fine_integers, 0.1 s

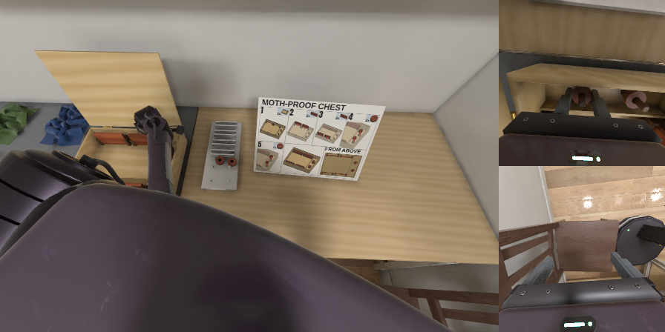R 30 -610 912, 0 0 -100, -42 91 0, 110. L 371 537 843, 0 0 -100, -91 -42 0, 36. Base. Head 27 61. Camera 110 29 1569, 43 22 -87, 46 -89 0
2971,-60953,91225,-6790,30662,11,11000,37056,53661,84310,26466,-16889,31,3590,0,0,0,4794,10629

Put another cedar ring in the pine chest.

2963,-60959,91237,-6789,30662,15,11000,37012,53657,84179,26481,-16875,13,4690,2,2,1,4794,10629
